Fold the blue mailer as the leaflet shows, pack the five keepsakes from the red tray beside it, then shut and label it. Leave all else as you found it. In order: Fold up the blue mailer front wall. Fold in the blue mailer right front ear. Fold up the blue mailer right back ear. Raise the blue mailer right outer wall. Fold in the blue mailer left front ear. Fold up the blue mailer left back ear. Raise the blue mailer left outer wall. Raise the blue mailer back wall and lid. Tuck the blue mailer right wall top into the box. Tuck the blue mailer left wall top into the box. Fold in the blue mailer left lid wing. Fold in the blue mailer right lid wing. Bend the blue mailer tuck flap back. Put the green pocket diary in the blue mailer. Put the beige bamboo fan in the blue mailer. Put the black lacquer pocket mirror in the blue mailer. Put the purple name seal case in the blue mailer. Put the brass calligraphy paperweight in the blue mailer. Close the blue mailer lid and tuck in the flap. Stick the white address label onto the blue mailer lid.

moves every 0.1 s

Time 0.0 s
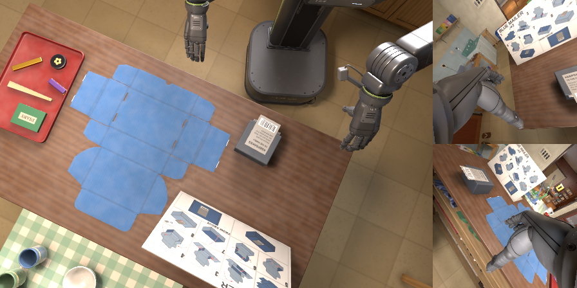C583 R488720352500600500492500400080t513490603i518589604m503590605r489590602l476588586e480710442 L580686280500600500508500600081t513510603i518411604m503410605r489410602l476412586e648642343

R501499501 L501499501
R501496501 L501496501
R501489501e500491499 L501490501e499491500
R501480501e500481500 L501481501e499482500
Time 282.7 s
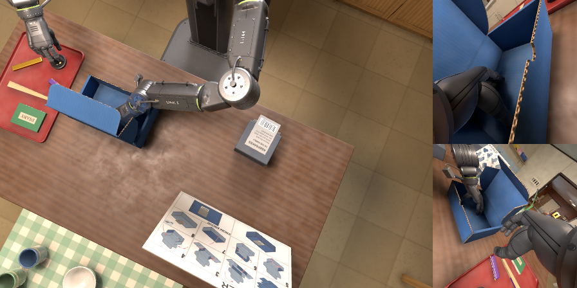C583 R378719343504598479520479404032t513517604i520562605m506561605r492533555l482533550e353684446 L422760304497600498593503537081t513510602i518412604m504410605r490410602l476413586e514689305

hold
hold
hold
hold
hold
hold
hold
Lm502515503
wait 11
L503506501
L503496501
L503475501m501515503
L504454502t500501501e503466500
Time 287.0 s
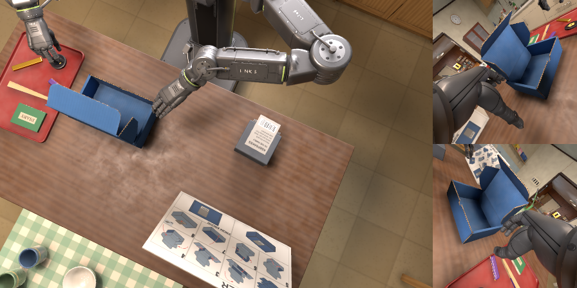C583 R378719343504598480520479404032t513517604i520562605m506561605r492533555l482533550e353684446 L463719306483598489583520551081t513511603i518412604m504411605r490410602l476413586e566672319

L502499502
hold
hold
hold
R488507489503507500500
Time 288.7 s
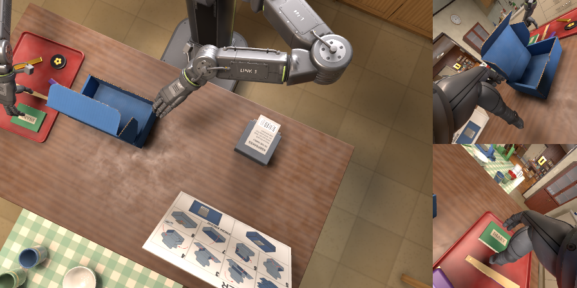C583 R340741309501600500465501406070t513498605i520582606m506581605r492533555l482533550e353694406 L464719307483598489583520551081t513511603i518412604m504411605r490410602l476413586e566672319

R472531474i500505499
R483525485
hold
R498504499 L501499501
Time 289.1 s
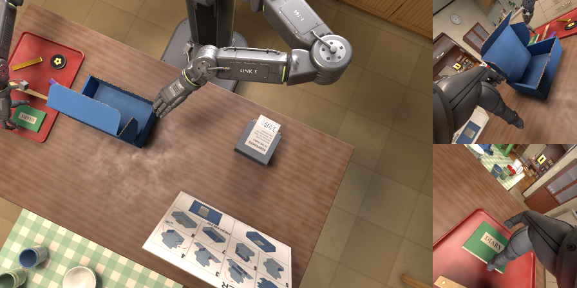C583 R333749302501600500464501407080t513492604i520583606m506587606r492533555l482533550e356698397 L464719307483598489583520551081t513511603i518412604m504411605r490410602l476413586e566672319

R500500501500500501500
hold
hold
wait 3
R502498502
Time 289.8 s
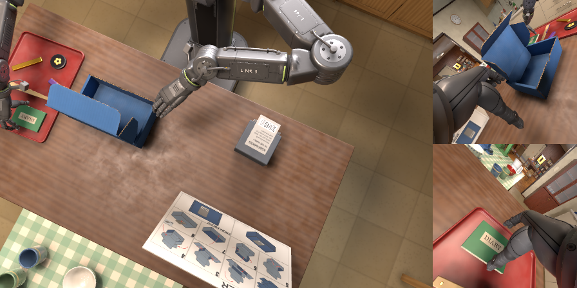C583 R333749302500600500464500407080t513492604i520583606m506587606r492533555l482533550e357698397 L464719307483598489583520551081t513511603i518412604m504411605r490410602l476413586e566672319

hold
hold
hold
R501511501
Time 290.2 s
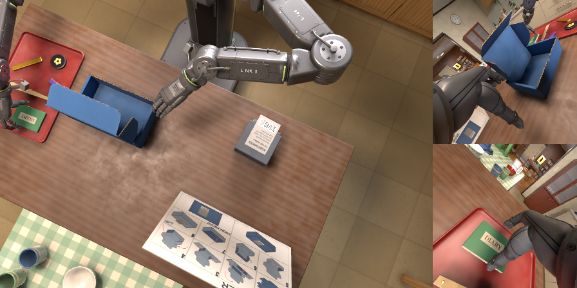C583 R333749302500600500464500407080t513492604i520583606m506587606r492533555l482533550e356698397 L464719307483598489583520551081t513511603i518412604m504411605r490410602l476413586e566672319

R502521502
R502526502
R501523501
R501516501e503505497
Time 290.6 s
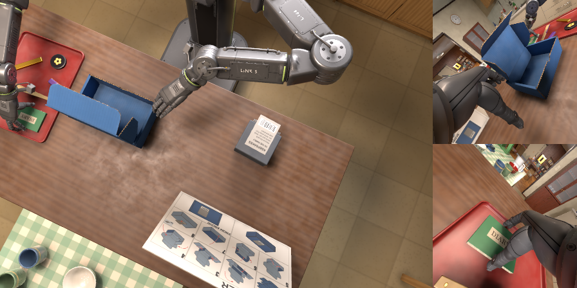C583 R333757302500600500464501407080t513492604i520583606m506587606r492533555l482533550e357701396 L464719307483598489583520551081t513511603i518412604m504411605r490410602l476413586e566672319

R501510501e502502497
R501505501i500504499e501500498
hold
R500502501500500500500m500501500
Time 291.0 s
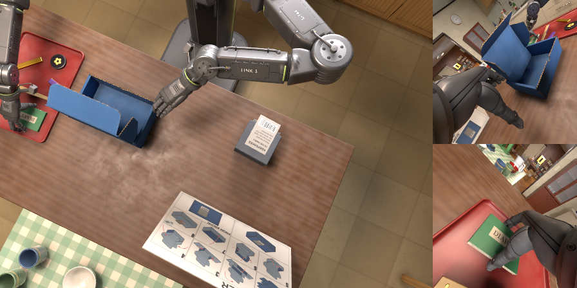C583 R333759302500600500464500407080t513492604i520586605m506587605r492533555l482533550e357701396 L464719307482598489583521551081t513511603i518412604m504411605r490410602l476413586e566672319

Rt500505501i500499500m500498500
Rt500507500i500496500m500495500
Rt500506500i500496500
Rt500499500i500496500m500494500
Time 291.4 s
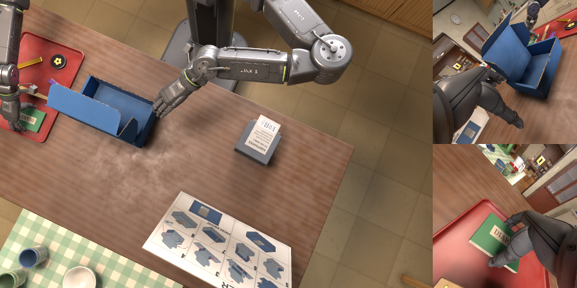C583 R333759302500600499464499407075t513497604i520583605m506586605r492533555l482533550e357701396 L464719307482598489583520551081t513511603i518412604m504411605r490410602l476413586e566672319

Ri500501500
Ri500501500m500494500
Rm500493501
hold
Rm499494501
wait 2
Rt500501500i500499500m500499500
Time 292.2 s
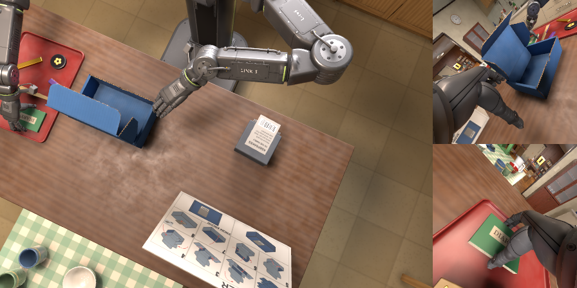C583 R333759302500600499464499407076t513495605i520584605m505582605r492533555l482533550e357701396 L464719307482598489583520551081t513511603i518412604m504411605r490410602l476413586e566672319

Rt500511502i500494501m500494501r500500499l500500499
Rt500522502i500489502m500488500r500500498l500500498
Rt501530501i499486502m500484500r500500497l501500498
R501497501t501527500l501501498
R501490501i499486501m499484499r500500498l501501498
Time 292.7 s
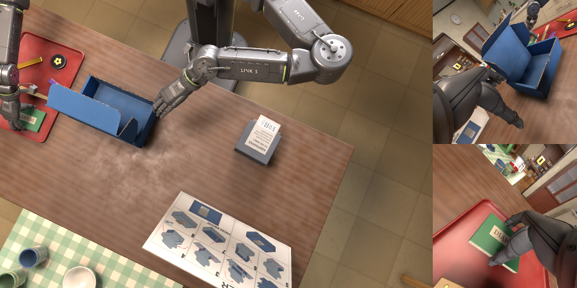C583 R333759302500600500464500407070t512499605i520581606m506581605r492533553l483533548e357701396 L464719307482598489583520551081t513511603i518412604m504411605r490410602l476413586e566672319

R500471501r500500498l500500498
R500454501r500500498l500500498
R501458502t501527500m500485499r500500498l500500498
R502475502
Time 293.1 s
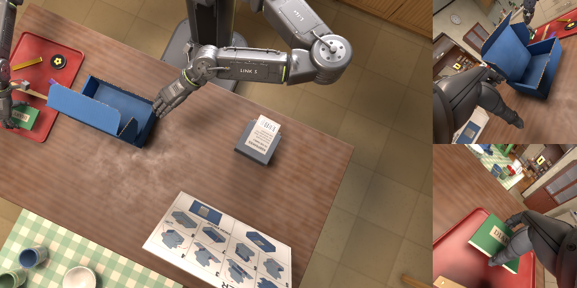C583 R333748302500600500464500407070t513498605i520580606m505581605r492533550l482533545e356697398 L464719307483598489583520551081t513511603i518412604m504411605r490410602l476413586e566672319

Rr500500498l500501498
hold
hold
Rr499501499l500501499
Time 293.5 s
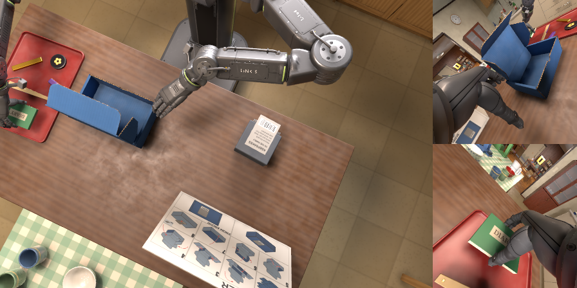C583 R333746302500600500464500407070t513498605i520580606m505581605r492533548l482534543e356696398 L464719306483598489583520551081t513511603i518412604m504411605r490410602l476413586e566672319

R509494508
R523487522500501500500
R536480535
R543478544r500501499
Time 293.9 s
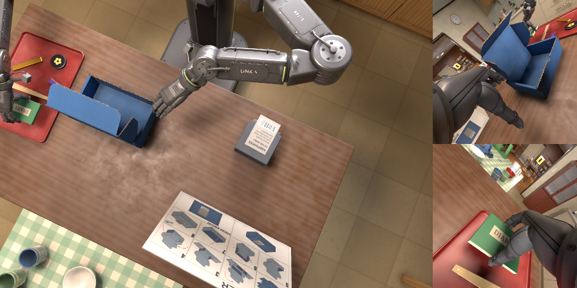C583 R339743308500600500463500407070t513498605i520580606m505580605r491534548l482535543e353695405 L464719306482598490583520551081t513511603i518412604m504411605r490410602l476413586e566672319

R546479546e490486543
R547482547501501499500
R548484547501501499500
R549486547
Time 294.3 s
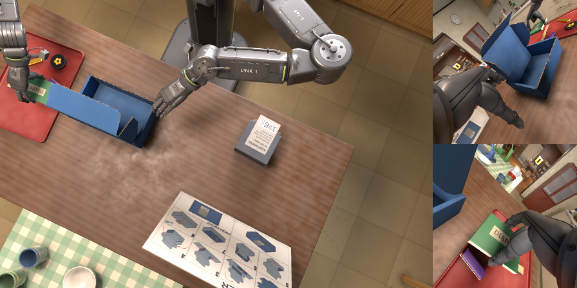C583 R353737321499600499463499407070t513498605i520580606m505580605r492535547l482535543e350691420 L464719307482598489583520551081t513511603i518412604m504411605r490410602l476413586e566672319

R552488543
R556491536
R560494523501501499500
R564496508
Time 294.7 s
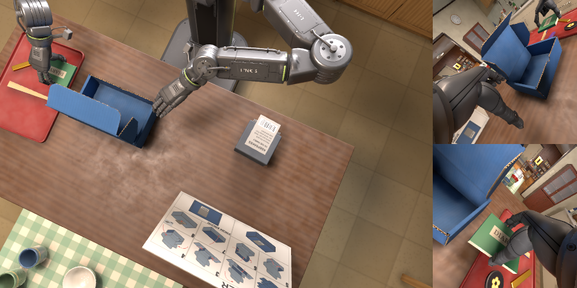C583 R373733336499600499462499408070t513498605i520580606m505580605r492535547l482535543e350690427 L464719307483598489583520551081t513511603i518412604m504411605r490410602l476413586e566672319

R565498493e503499453
R565499482e506492439
R562500474e512482429
R560501469500500500500e517477427
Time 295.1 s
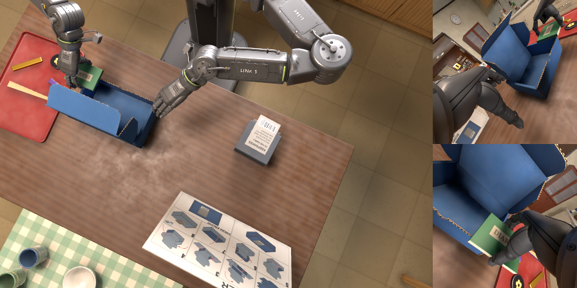C583 R394733331500600500461500408070t513498605i520580606m505580605r492535547l482535543e352688409 L464719307483598489583520551081t513511603i518412604m504411605r490410602l476413586e566672319

R556502465e525470427
R554502461e534466428
R552503459e541464432
R551505458e546465438
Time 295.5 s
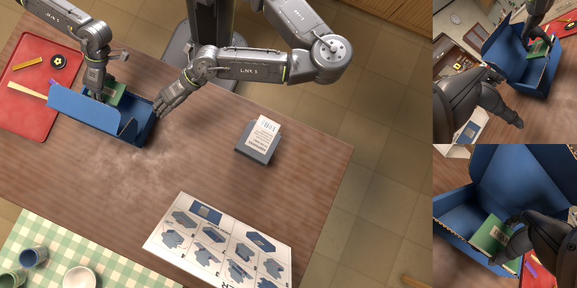C583 R413734318500600501461500408070t513498605i520580606m505580605r492535547l482535543e362677384 L464719307483598489583520551081t513511603i518412604m504411605r490410602l476413586e566672319

R544513462e549468446
R533528469499501500500e543481457
R519542477e534501467
R507551484e520521478
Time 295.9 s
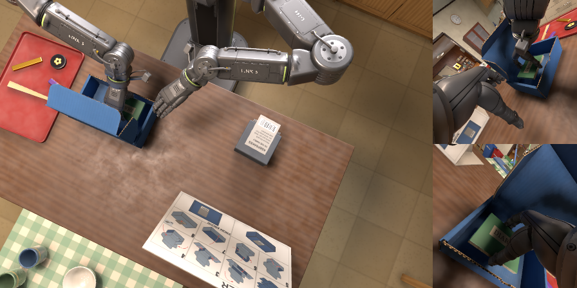C583 R426742306499600501460500408070t513498605i520580606m505580605r492535547l482535543e377670368 L464719306482598489583520551081t513511603i518412604m504411605r490410602l476413586e566672319

R500550491e509532487
R498542497e502533494
R499529500
R500518501
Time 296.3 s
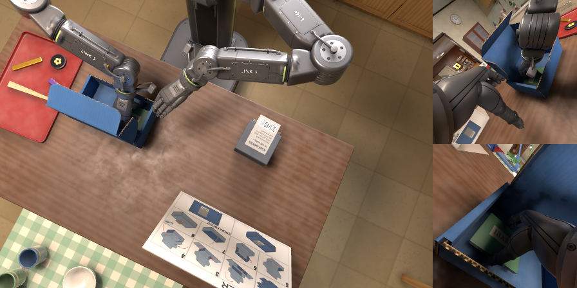C583 R426757303499600500460500408070t513498605i520580606m505580605r492535547l482535543e379679364 L464719306482598489583520551081t513511603i518412604m504411605r490410602l476413586e566672319

R500510502t500514501i500494501m500493500r500501500
Rt501500500i500499500m500499500r500500499
R499501501t500499500i500501500m500501500r500499500
Rt500499500i500502500m500502500r500499500
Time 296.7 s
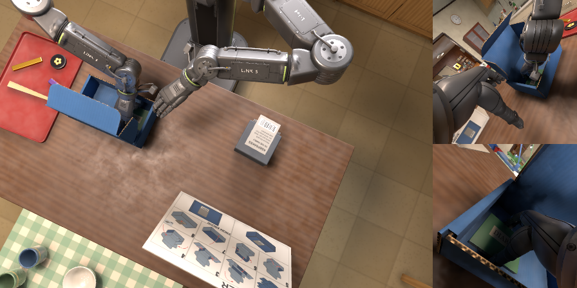C583 R426759303499600500460499408073t513496605i520581606m505581605r492535547l482535543e379681364 L464719307482598489583521551081t513511603i518412604m504411605r490410602l476413586e566672319

Rt500499500i500502500m500503500
Ri500502500r500501500
hold
Rm500503500
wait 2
Rt499501500m500503501
hold
R499494502
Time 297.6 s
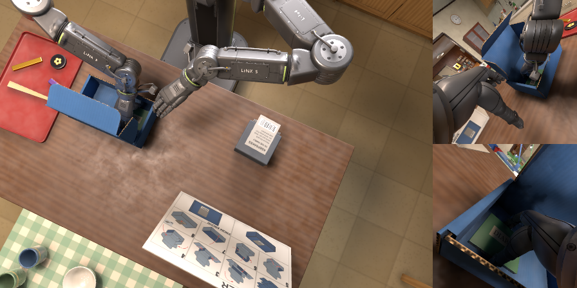C583 R426759303499600499460499408077t513495605i520584606m505584605r492535547l482535543e379681364 L464719307482598489583521551081t513511603i518412604m504411605r490410602l476413586e566672319

R499482502
R500465503m500501500
R502448507i500501500m500501500r500500502l500499503e494468509
R496444514t500499500r500499503e488465516
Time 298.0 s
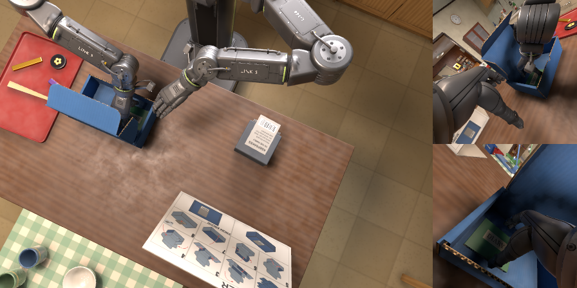C583 R426750304500600500460499408078t512495605i520585606m505586606r492535547l482535543e378676366 L464719306482598490583520551081t513511603i518412604m504411605r490410602l476413586e566672319

R485447522t500498500i500501500r500499506l500498505e480466526
R470460529r500499505e470475537
R457475535l500500502e463485547
R449487538t500499500r500500502l500500501e461493554
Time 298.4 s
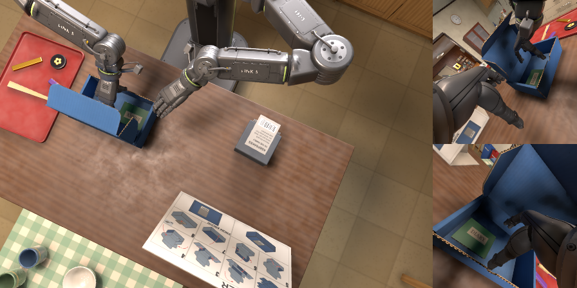C583 R420736311500600499460499408080t512493604i520586606m505587606r492534553l482533548e369666377 L464719306482598490583521551081t513511603i518412604m504411605r490410602l476413586e566672319

R445493539r500500502l500500501e462499560
R443494538501499500500i500501500e465503565
R443495536l501500501e470506567
R441497533t500505501i500496500m500496500l501500501e475509568
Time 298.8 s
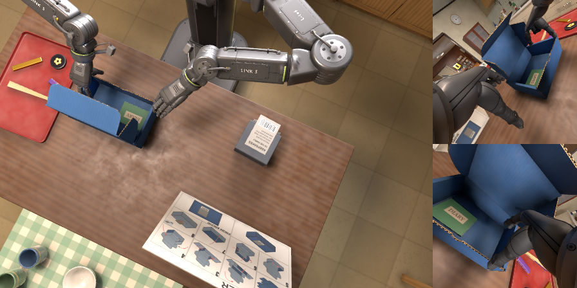C583 R399733325500600499461499408080t512493604i520586605m505587606r492534555l482533549e356667398 L464719307482598490583521551081t513511603i518412604m504411605r490410602l476413586e566672319

R439498530t500511501i500491500m500490500e481512566
R438499524t500512500i500491499m500489499
R436501519501499500500t500509499m500489499
R436503511t500508499i500494499m500488500
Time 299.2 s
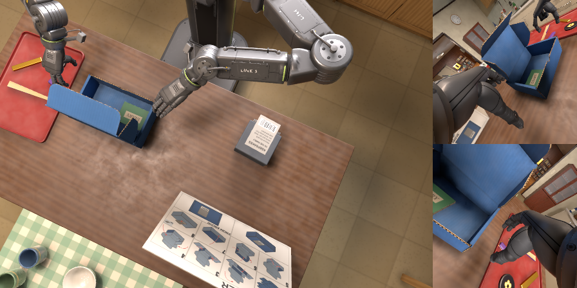C583 R378733333500600500462500408058t512505605i520575605m505575605r492534555l482533550e351671420 L464719307482598489583520551081t513511603i518412604m504411605r490410602l476413586e566672319

R435506503500499501500t500510500i500489500m500488500
R436509494t500511500i500487500m500489500
R437512488500499501500t500504500i500493500m500495500
R438515484t500503500i500495500m500497500
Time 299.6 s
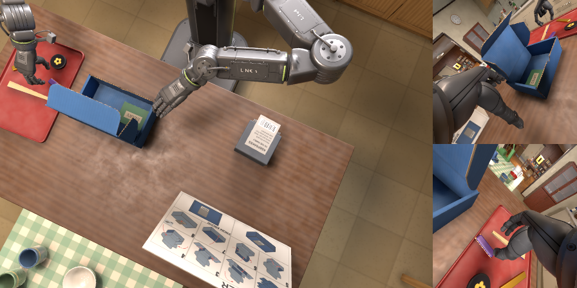C583 R356735332501600500463501407035t512515605i520563605m505562605r492534555l482533550e350675427 L464719307482598489583520551081t513511603i518412604m504411605r490410602l476413586e566672319

R439517482500499501500t501500500i501500500m500500501
R446523484499499501500t501506499i500497499m500497499
R457531487t500501500i500499500m500499500
R471531492t500505499i499497500m500497499
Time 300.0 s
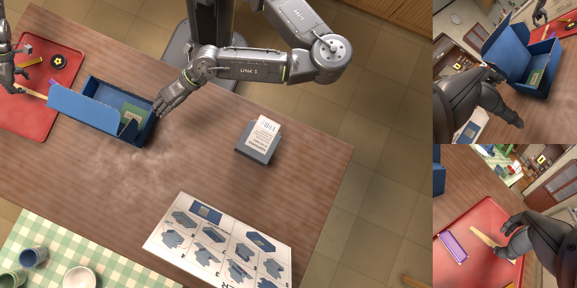C583 R337743327501600501464501407030t513518604i520561605m505560605r492534555l482533550e350677420 L464719307483598489583520551081t513511603i518412604m504411605r490410602l476413586e566672319

R485521496t501514497i499493499m500493498r500500498l500500499
Rt500500501i500500501m500501500r499500500l500500501
Rt499496501i500502500
R502500500r500500501l500500501
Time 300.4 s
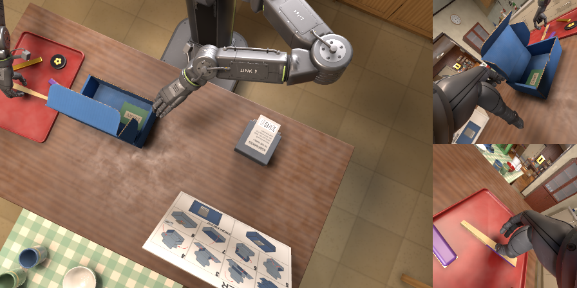C583 R332749326500600500464500407025t513521604i520559605m505559605r491534555l482533550e350679418 L464719307483598489583520551081t513511603i518412604m504411605r490410602l476413586e566672319

hold
Rt500499500
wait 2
R502499500
hold
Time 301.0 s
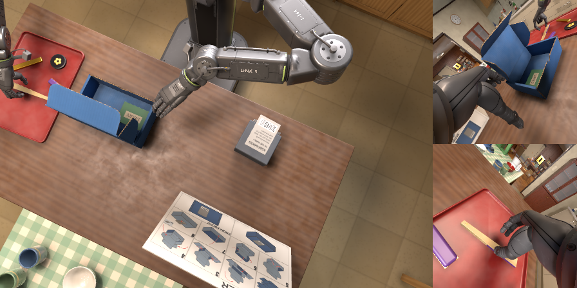C583 R333749326500600500464500407030t512518604i519560605m505561605r492534555l482533550e350679417 L464719307483598489583520551081t513511603i518412604m504411605r490410602l476413586e566672319

hold
hold
R501511501
R501522501500501500500
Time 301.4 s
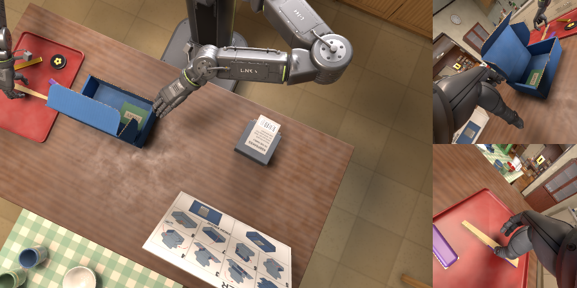C583 R333751325500600500464500407030t512518604i519560605m505561605r492534555l482533550e350679417 L464719307483598489583520551081t513511603i518412604m504411605r490410602l476413586e566672319

R500527500
R500524500
R501516501
R501509501e499508498
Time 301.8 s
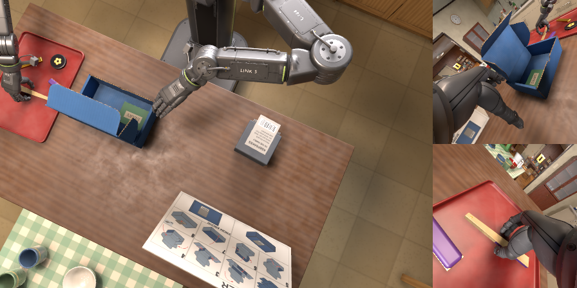C583 R333759325500600500463500407030t512518604i519560605m505561605r492534555l482533550e351682414 L464719307483598489583520551081t513511603i518412604m504411605r490410602l476413586e566672319

R501504501
hold
hold
Rt501503500i500498500m500498500
Rt501505500i500496500m500496500
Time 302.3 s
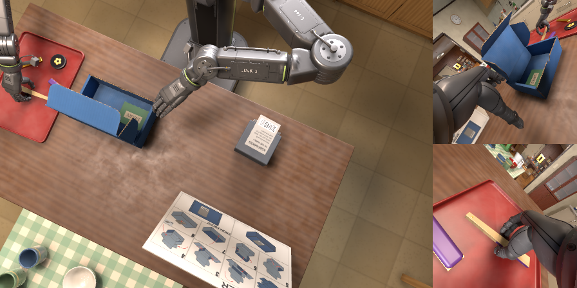C583 R333759325500600500463500407030t512518604i519560605m505561605r492534555l482533550e351684415 L464719307482598489583521551081t513511603i518412604m504411605r490410602l476413586e566672319

Rm500496500
Ri500496500m500496500
Rt501506500i500496500m500496500
Rm500496500
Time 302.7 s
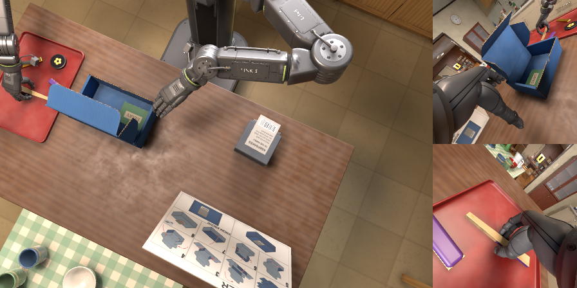C583 R333759325500600500463500407024t512519605i519555605m505556605r492534555l482533550e351684415 L464719307482598489583521551081t513511603i518412604m504411605r490410602l476413586e566672319

Rt501507499i500496500m500495500
Rt501508499i500496500m500495500
Rm500495500
Ri500496500m500495500
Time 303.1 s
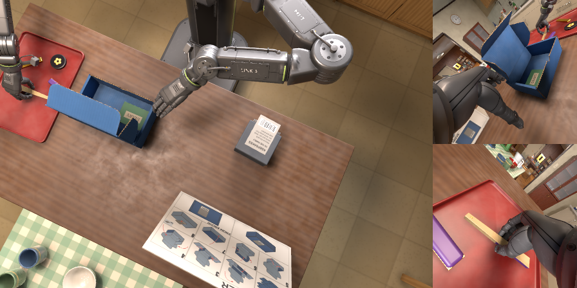C583 R333759325500600500463500407016t512522605i519551605m505550605r492534555l482533550e351684414 L464719307482598489583520551081t513511603i518412604m504411605r490410602l476413586e566672319

Rt500507500i500496500m500495500
Rt500502500m500501500
Ri500496500
R500503501t501509498i500499499m500496498
